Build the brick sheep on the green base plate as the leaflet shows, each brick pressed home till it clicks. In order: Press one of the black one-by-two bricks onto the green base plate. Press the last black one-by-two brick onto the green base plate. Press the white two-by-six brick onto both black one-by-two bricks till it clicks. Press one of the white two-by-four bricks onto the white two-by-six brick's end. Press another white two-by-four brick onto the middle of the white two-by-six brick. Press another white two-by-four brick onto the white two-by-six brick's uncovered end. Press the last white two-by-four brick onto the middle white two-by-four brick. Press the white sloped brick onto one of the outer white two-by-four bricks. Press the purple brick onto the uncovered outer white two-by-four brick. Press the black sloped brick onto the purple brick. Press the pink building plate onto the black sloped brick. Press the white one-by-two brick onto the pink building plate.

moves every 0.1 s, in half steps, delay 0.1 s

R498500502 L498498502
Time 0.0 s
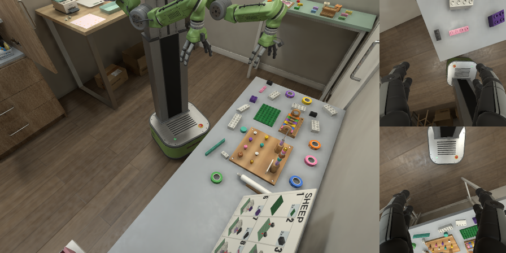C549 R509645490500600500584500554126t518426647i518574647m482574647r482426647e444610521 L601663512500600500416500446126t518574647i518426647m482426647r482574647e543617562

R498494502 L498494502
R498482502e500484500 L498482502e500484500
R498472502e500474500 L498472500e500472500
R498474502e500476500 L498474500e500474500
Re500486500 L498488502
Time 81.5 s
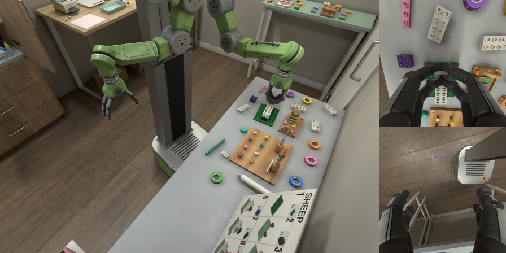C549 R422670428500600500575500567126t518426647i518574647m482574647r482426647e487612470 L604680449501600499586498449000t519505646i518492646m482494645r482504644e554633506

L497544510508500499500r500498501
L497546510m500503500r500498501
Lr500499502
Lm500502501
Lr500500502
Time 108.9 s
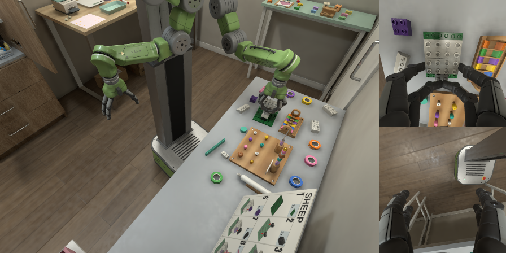C549 R422670428500600500575500567126t518426647i518574647m482574647r482426647e486613470 L594679433500600500586500449056t519534646i518462646m482495639r482505639e555630498

L498492504
L498488504
hold
hold
L500498500
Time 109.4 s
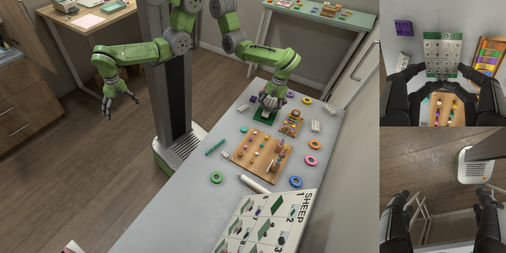C549 R422669428500600500575500567126t518426647i518574647m482574647r482426647e486613470 L593677433500600500586500449056t519534646i518462646m482495639r482505639e555630498

hold
hold
hold
hold
L498502502t500479495i500531492m500510495r500490495
L500506502t500501500i500501500m500501500r500499500
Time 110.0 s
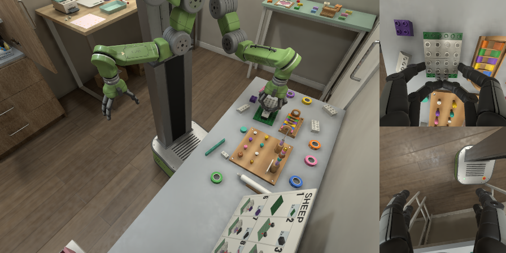C549 R423669428500600500575500567126t518426647i518574647m482574647r482426647e486613470 L593677433500600500586500449056t519534646i518462646m482495639r482505639e555630498

L500506502i500499500m500499500r500501500
L500504502t500501500i500499500m500499500r500501500
L498500502t500501500i500499500m500499500r500501500
Lt500502500i500498500m500498500r500502500
L498496502t500509500i500492500m500484504r500517504
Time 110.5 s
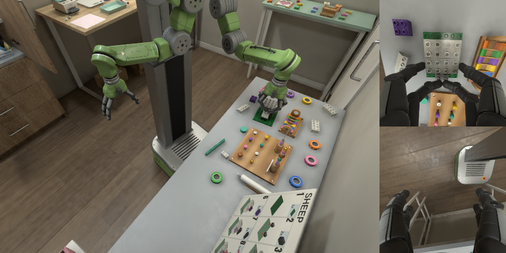C549 R423669428500600500575500567126t518426647i518574647m482574647r482426647e486613470 L593678433500600500586500449063t519538646i518459646m482492640r482508640e555630498

Lt500514500i500487500m500469506r500531506
L500494502m500466505r500534505
L500490502t500505501i500494500m500475503r500525503
L500472502t500499501i500499500m500486501
L502456500500496500500t500497500i500503500r500506500
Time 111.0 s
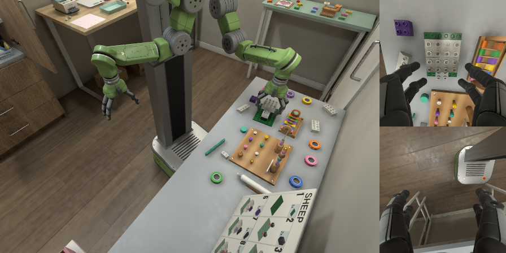C549 R423669428500600500575500567126t518426647i518574647m482574647r482426647e486613470 L593677433500600500586500449088t519551647i518447647m482457647r482544646e555630498

L511454495500478500500i500504500r500503500
L524458487500458500500i500505500
L532466481500446500500i500503500m500499500
L534474480500442500500
L530480481500448500500e523480474
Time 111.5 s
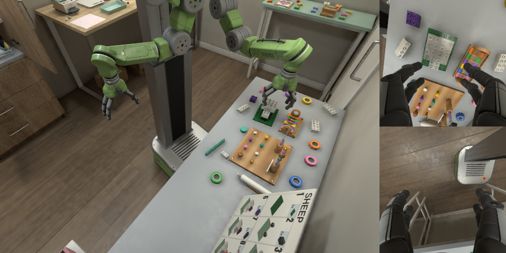C549 R422669428500600500575500567126t518426647i518574647m482574647r482426647e486613470 L599666429500600500598500480081t519548646i518452646m482453647r482548647e559624493

L524484487500460500500e518486480
L511490495500478500500e509494489
L502496500
hold
hold
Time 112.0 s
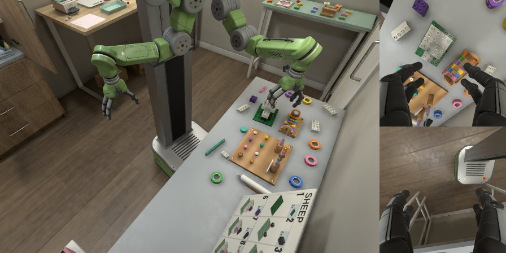C549 R422669428500600500575500567126t518426647i518574647m482574647r482426647e486613470 L603663427500600500600500505081t519548646i518452646m482452647r482548647e563621489

B500500501
B507497507
B519493519
B532489532
B541486540
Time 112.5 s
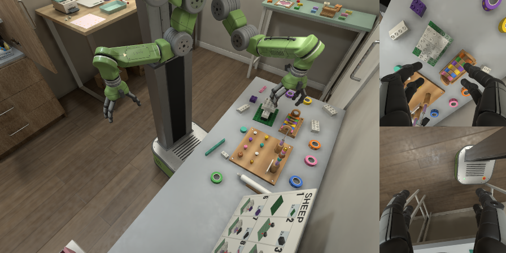C549 R429669419501600499571500571126t518426647i518574647m482574647r482426647e491613462 L610662427500600499599500510081t519548646i518452646m482452647r482548647e566621485

B546484544
B546484544
B539487538
B528491528
B515495516
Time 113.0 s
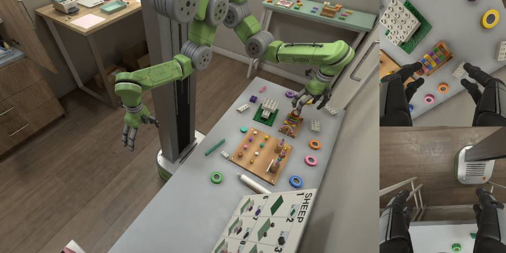C549 R454670386500600501560500580126t518426647i518574647m482574647r482426647e508613442 L632664421499600501597501525081t519548646i518452646m482452647r482548647e578621476

hold
hold
hold
hold
hold
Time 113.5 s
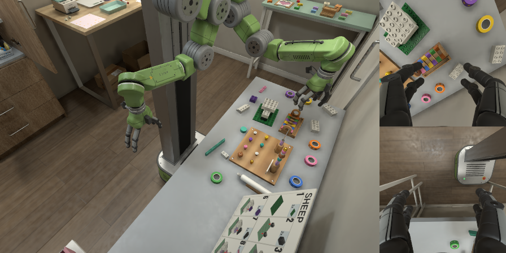C549 R454669388500600500559500581126t518426647i518574647m482574647r482426647e508613441 L631663424500600499597500525081t519548646i518452646m482452647r482548647e578621476

hold
hold
hold
hold
L506502499500488500500
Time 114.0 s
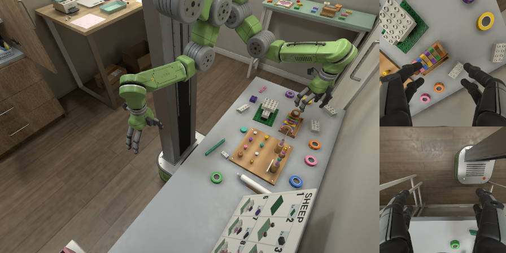C549 R455669386500600500559500581126t518426647i518574647m482574647r482426647e508613441 L632663423500600500597500526081t519548646i518452646m482452647r482548647e579621475

L521510492500472500500
L532518487500460500500
L536520484500452498500
L538520484500446498500
L538520484498442498500
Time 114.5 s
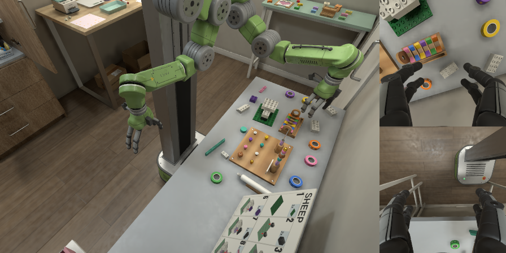C549 R455669386500600500559500581126t518426647i518574647m482574647r482426647e508613441 L640668419500600501579500561081t519548646i518452646m482452647r482548647e585618471

L536518486498440498500
L536518486500442498500
L534518488500448498500
L527518489498456500500
L519522492498470500500
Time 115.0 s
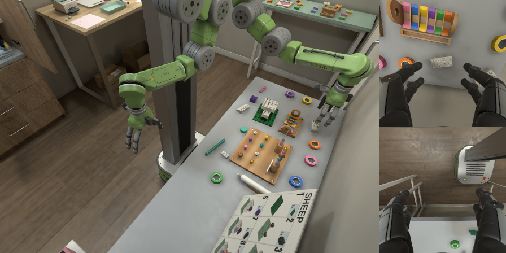C549 R455669386500600500559500581126t518426647i518574647m482574647r482426647e508613441 L650674415499600501539500592081t519548646i518452646m482452647r482548647e592613466

L511524495498482498500
L502514500
L498502502
L498498502500500500500
L498498502
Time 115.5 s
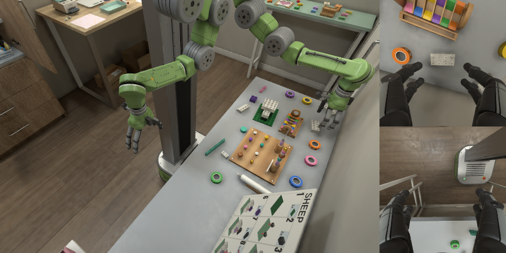C549 R455669386500600500559500581126t518426647i518574647m482574647r482426647e508613441 L652677414500600500531500595081t519548646i518452646m482452647r482548647e594612465

hold
hold
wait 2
L498514500t500498500i500503500m500502500r500497500
L500532500t500492500i500513499m500512499r500487499
L500542500t500498500i500503500m500503500r500497500
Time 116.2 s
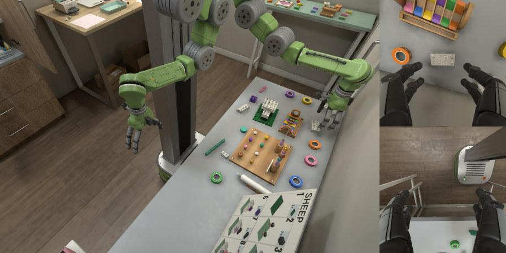C549 R455669386500600500559500581126t518426647i518574647m482574647r482426647e508613441 L652678414500600500531500595080t519548646i518452646m482453647r482547647e594613465

L500540500i500498500m500498500r500502500
L498534500m500495500
L500524500
L498512502
hold
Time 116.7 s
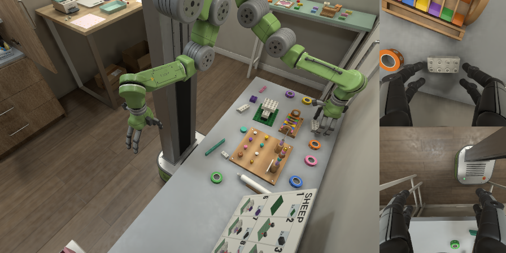C549 R455669386500600500559500581126t518426647i518574647m482574647r482426647e508613441 L652689414500600500531500595076t519546646i518454646m482454647r482545646e595613464

hold
hold
hold
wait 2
L500498500
hold
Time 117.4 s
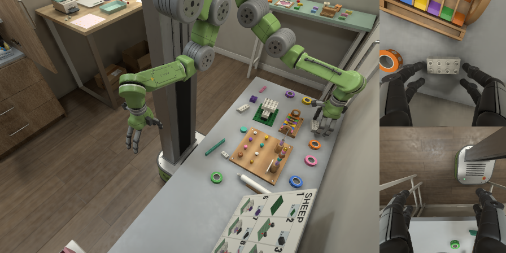C549 R455669386500600500559500581126t518426647i518574647m482574647r482426647e508613441 L652689414500600500531500595076t519546646i518454646m482454646r482545646e595613464

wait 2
Lt500494500i500506500m500506500r500494500
L498500504t500489500i500511500m500511500r500489500
L498502504i500514499m500514499r500486499
Lt500499500i500501500m500501500r500499500
L500500500i500499500m500502500r500499500
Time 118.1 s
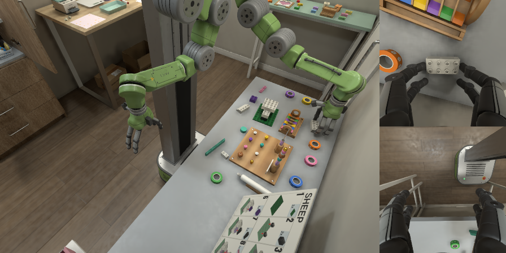C549 R455669386500600500559500581126t518426647i518574647m482574647r482426647e508613441 L652689414500600500531500595060t519538646i518462646m482465646r482534646e595613464

L498502500t500486498i500519497m500517497r500483497
Lt500473494i500537490m500535489r500464489
L498500502t500467490i500545483m500540483r500459483
Lt500474493i500536489m500518493r500482493
L498496502t500482496i500526494m500494504r500507504
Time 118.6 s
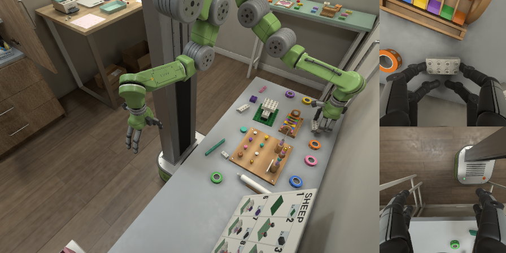C549 R455669386500600500559500581126t518426647i518574647m482574647r482426647e508613441 L652690414500600500532500595057t519536646i518463646m482494638r482506638e595613464

L498484502t499488498i500519497m500487507r500514507
L500468502t499491499i500514498m500484506r500516506
L500454502t500494499i500510499m500485504r500515504
L498452502t500495499i500508499m500488502r500511502
L498468502t500496499i500506499m500491501r500509501
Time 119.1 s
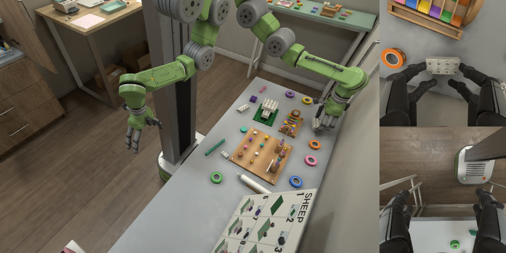C549 R455669386500600500559500581126t518426647i518574647m482574647r482426647e508613441 L652682414500600500531500595059t518538647i518462647m482477645r482523645e594613465

L498488502500500500500t500497500i500504500m500493501r500507501
Li500503500m500495501r500505501
Lt500495499i500507499m500501500r500499500
L498496502500502500500t500489498i500516497m500510498r500490498
L485480504500514500500t500478495i500532492m500526492r500474492
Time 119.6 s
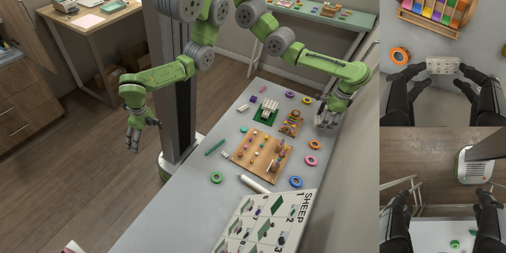C549 R455669386500600500559500581126t518426647i518574647m482574647r482426647e508613441 L652680414500600500531500595060t518538647i518462647m482469646r482531646e594612465

L471460507500528500500t500466489i500547481m500538482r500462482
L455452509500546500500t500463487i500550478m500533483r500467483
L441452510500560500500t500459484i500554475m500522488r500478488e464520516
L430458512502568502500m500519491r500481491e458524519
L422468514502572502500t500460485m500519490r500481490
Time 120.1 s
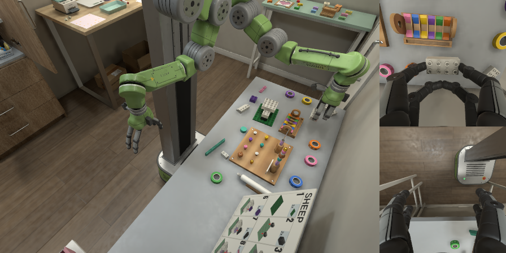C549 R455669386500600500559500581126t518426647i518574647m482574647r482426647e508613441 L643670416501600499561500580056t518536646i518463646m482495637r482505638e587616469

L412484516502574502500m500520489
L401496519502574502500
L395502519500574502500
L393506518500574502500
L395508519502574502500
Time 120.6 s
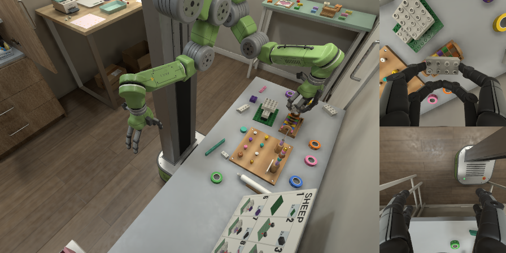C549 R455669386500600500559500581126t518426647i518574647m482574647r482426647e508613441 L619666420501600499597500522056t518535646i518463646m482495639r482505639e571624478

L399508519502572502500i499554475m500520488r500480488
L409510518502566502500
L422512516502556502500
L445518510502540502500
L467522506500526502500
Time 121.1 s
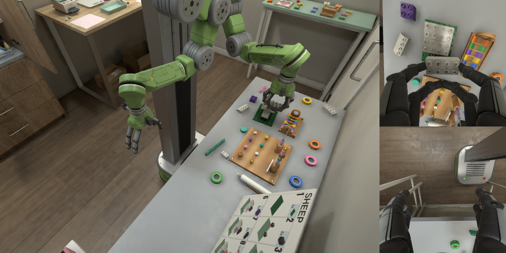C549 R455669386500600500559500581126t518426647i518574647m482574647r482426647e508613441 L593668425501600500592500460056t518535646i518463646m482495639r482505639e558629489

L483516504500512502500
hold
hold
hold
hold
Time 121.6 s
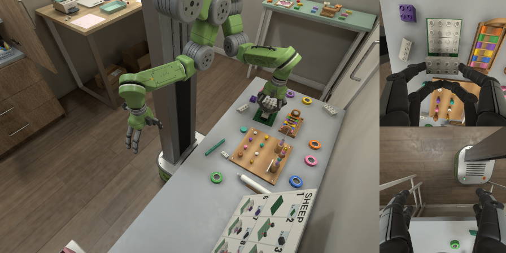C549 R455669386500600500559500581126t518426647i518574647m482574647r482426647e508613441 L589671425500600500586501450056t518535646i518463646m482495639r482505639e556630491

L500506502
L502516502i499555475
L504520504i499555475
L502518504i499554475
L502514504i499554475
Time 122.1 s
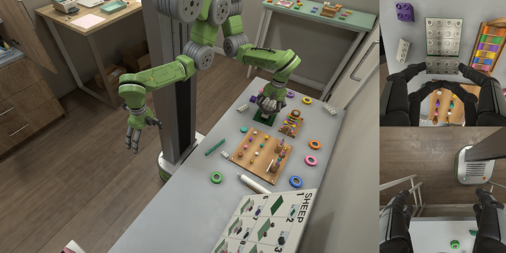C549 R455669386500600500559500581126t518426647i518574647m482574647r482426647e508613441 L589675426499600500587501450056t518535646i518463646m482495639r482505639e556632492

L502510504i499555475
Li499555475
L498500502498500498500i499554475
Li498554475
L500500502500500500500i498555475
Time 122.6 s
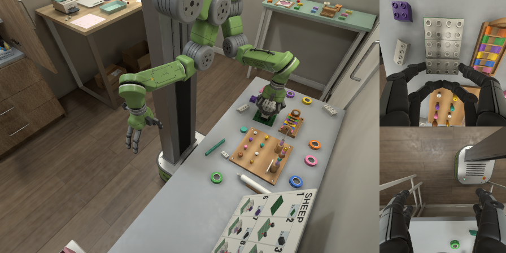C549 R455669386500600500559500581126t518426647i518574647m482574647r482426647e508613441 L589677426500600500587500450056t518535646i518463646m482495639r482505639e555633493

Li498555475
Li498555475
Li498554475
Li498554475
Li498555475
Li498555475
Li498555475
L498502502i498555475
Li498555475
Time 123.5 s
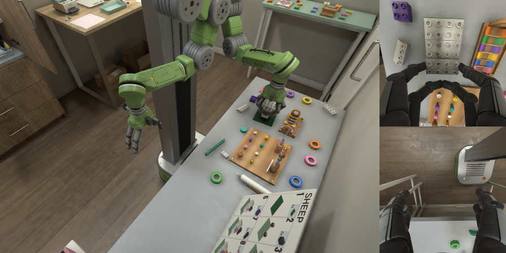C549 R455669386500600500559500581126t518426647i518574647m482574647r482426647e508613441 L589677426500600500587500450056t518535646i518463646m482495639r482505639e555632493

L500502502i498555475
L500504500i498555475
Li498555475
L498502502i498555475
L498506502i498555475
L498508502i498554475
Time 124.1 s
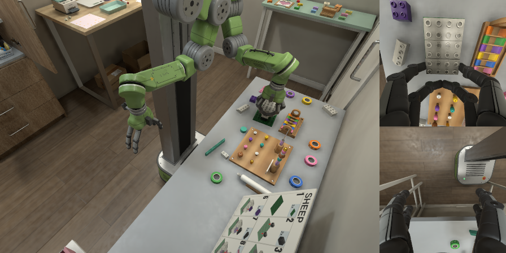C549 R455669386500600500559500581126t518426647i518574647m482574647r482426647e508613441 L589678426500600500587500450056t518535646i518463646m482495639r482505639e555633493

L498512502i498555475
L498516502498500502500i498555475
L498518500i498555475
L498518500i498555475
L496522500
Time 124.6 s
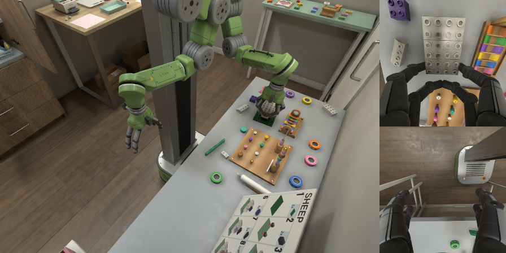C549 R454669387500600500559500581126t518426647i518574647m482574647r482426647e508613441 L590679426500600499587499450056t518535646i518463646m482495639r482505639e555633493

L496526500498500504500
L496526500
L496524500
L496516500500500502500
L498508502502500502500
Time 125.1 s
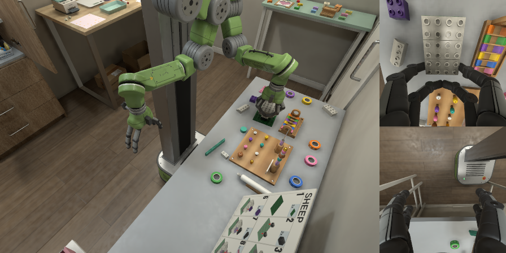C549 R454670387500600500559500581126t518426647i518574647m482574647r482426647e508613441 L589679426500600499586499450056t519535646i518463646m482495639r482505639e555633493

L498502502
L498496502500500500500
L498492504
L500488504
L500490502
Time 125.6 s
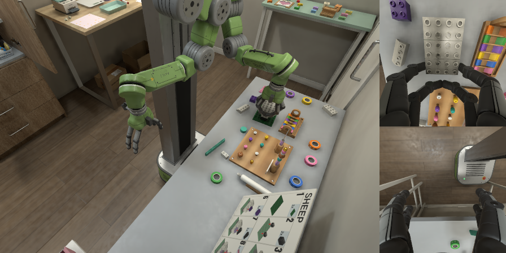C549 R455669386500600500559500581126t518426647i518574647m482574647r482426647e508613441 L589678426500600500586500450056t518535646i518462646m482495639r482505639e555633493

hold
hold
R500500500
hold
hold
hold
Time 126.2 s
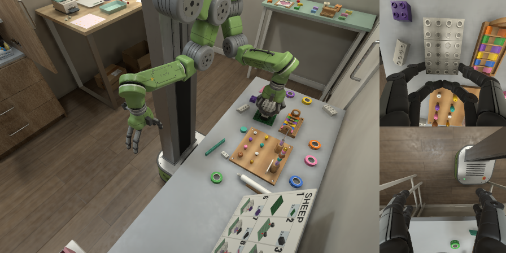C549 R455669386500600500559500581126t518426647i518574647m482574647r482426647e508613441 L589677426500600500586500450056t518535646i518462646m482495639r482505639e555633493

L500504502t500479495i500531492m500511494r500489494
L500508502t500501500i500501500m500501500r500499500
L498508502i500499500m500499500r500501500
Lt500501500i500499500m500499500r500501500
Lt500501500i500499500m500499500r500501500
L500498502t500502500i500498500m500498500r500502500
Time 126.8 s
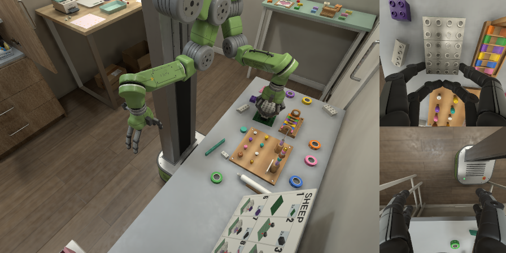C549 R455669386500600500559500581126t518426647i518574647m482574647r482426647e508613441 L589679426500600500586500450063t518538646i518460647m482492640r482508640e555633493

Lt500508500i500492500m500484504r500516504
L500496502t500513500i500487500m500469506r500531506
L500494502m500467505r500533505
L500490500t500505501i500495500m500476503r500524503
L500474500t500499501i500501500m500487501r500513501
L506456503500498500500t500496500i500504500
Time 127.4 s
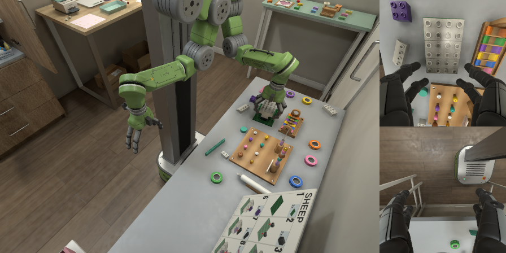C549 R455669386500600500559500581126t518426647i518574647m482574647r482426647e508613441 L590677426500600500586500450087t518551646i518448647m482459646r482541646e555633493

L535456508500492500500i500505500m500497500r500503500
L567470515502484500500
L589480518500478500500
L599490519500476500500
L600498521500474500500
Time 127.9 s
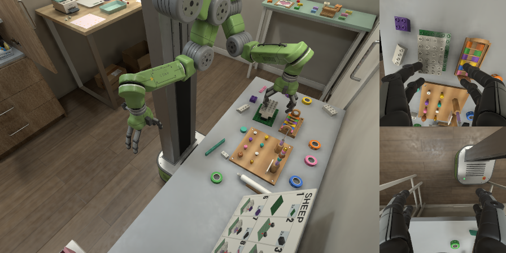C549 R455669386500600500559500581126t518426647i518574647m482574647r482426647e508613441 L605668429500600500592500462078t518547646i518452647m482454647r482546647e563628487

L600502521500470500500
L600506521500468498500
L598508521500468498500
L599510519500468498500
L599510519500468496500
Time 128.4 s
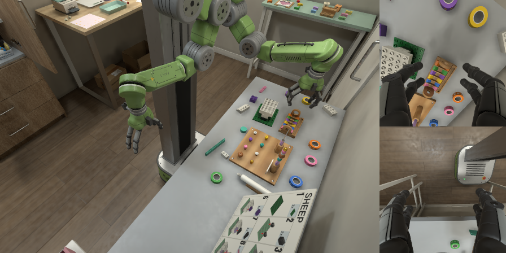C549 R455669386500600500559500581126t518426647i518574647m482574647r482426647e508613441 L630669434499600500599501486078t518547646i518453647m482453647r482547647e574625482

L598510521500468496500
L598510521500470498500
L599510519500470498500
L597510519500470496500
L589510518498472496500
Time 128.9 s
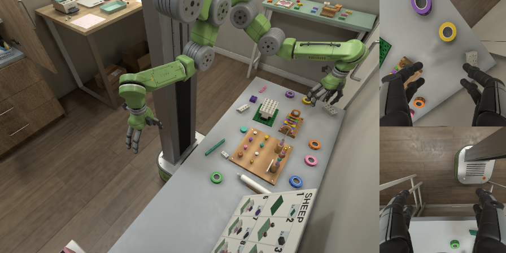C549 R455669386500600500559500581126t518426647i518574647m482574647r482426647e508613441 L661673439498600501598501519078t518547646i518453647m482453647r482547647e597616477

L575512514498476496500
L553516510500482496500
L532518506500488498500
L514512504
hold
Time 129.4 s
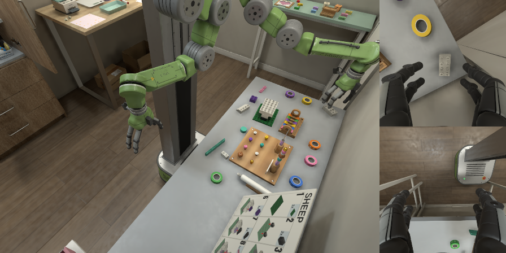C549 R455669386500600500559500581126t518426647i518574647m482574647r482426647e508613441 L676677442499600500594501535078t518547646i518453647m482453647r482547647e607609476

hold
hold
hold
hold
L498506498t500495500i500505500m500505500r500495500
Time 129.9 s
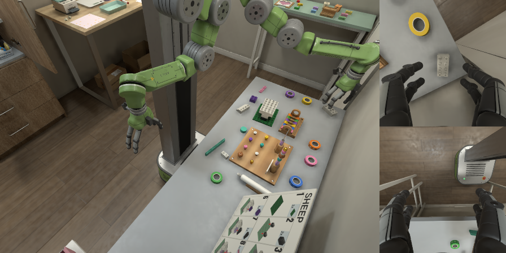C549 R455669386500600500559500581126t518426647i518574647m482574647r482426647e508613441 L677677442500600500593500536078t518547646i518453647m482453647r482547647e607609476

L498514498t500489500i500511500m500511500r500489500
L498516500t500489500i500512500m500512500r500488500
L498518500t500488500i500512500m500512500r500488500
L498516500500500498500t500496500i500506499m500506499r500494499
L498514500t500484496i500523494m500523494r500477494
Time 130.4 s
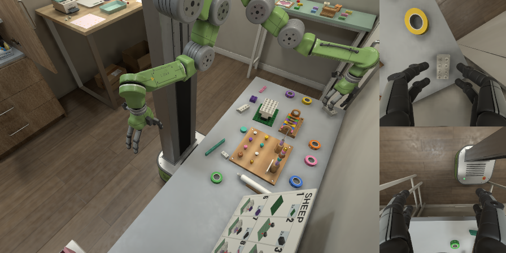C549 R455669386500600500559500581126t518426647i518574647m482574647r482426647e508613441 L677682442500600500593500536051t518533647i518466647m482467647r482533647e608609475

L498516500t500498500i500503500m500502500r500498500
L498516500t500489498i500515497m500515497r500485497
L498516502t500505502i500492503m500492503r500508503
L498514502
L498514500i500491502
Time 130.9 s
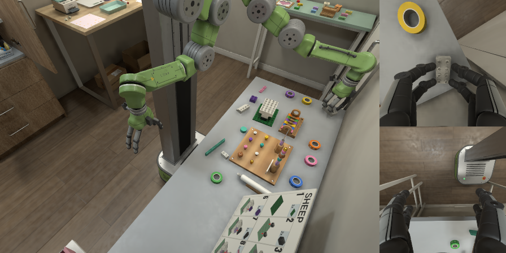C549 R455669386500600500559500581126t518426647i518574647m482574647r482426647e508613441 L677687442500600500593500536038t518527646i518474646m482474646r482526646e609609475

L496516502m500496500r500504500
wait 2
L498498500
hold
Lt500497500i500503500m500503500r500497500
L498500502500502500500t500495500i500505500m500505500r500495500
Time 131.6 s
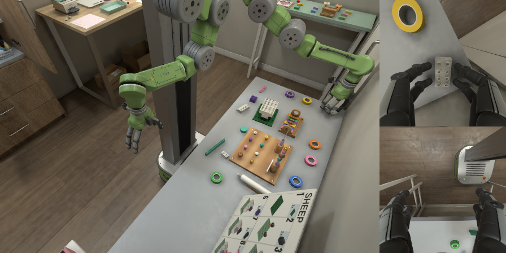C549 R455669386500600500559500581126t518426647i518574647m482574647r482426647e508613441 L677689442500600500593500536043t518529647i518470647m482470646r482530646e609609475

Lt500495500i500505500
L498500502t500495500i500505500m500505500r500495500
Lt500495500i500505500m500505500r500495500
L498500500t500495500i500505500m500505500r500495500
L498500500t501500500i500501500m500501500r500495500
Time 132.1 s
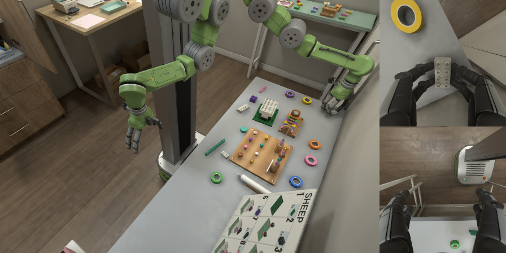C549 R455669386500600500559500581126t518426647i518574647m482574647r482426647e508613441 L677690442500600500594500535029t518522647i518477647m482477647r482523647e609608474

Lt500488495i500518493m500517494r500483494
L496496502t500475488i500536482m500535483r500466483
L498484502t500466481i500547470m500546471r500455471
L498470500t500467482i500546472m500545472r500456472
L498456500t500468483
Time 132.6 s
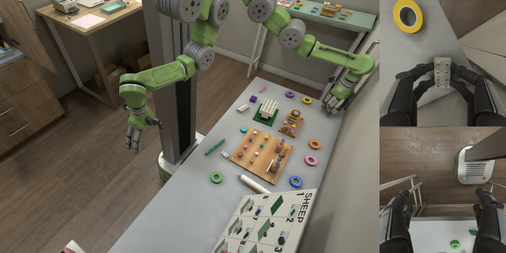C549 R455669386500600500559500581126t518426647i518574647m482574647r482426647e508613441 L677687442500600500594500535025t519519645i518479646m482479646r482520645e608609475

L498450502r500457473
L498466502
hold
L498498502
hold
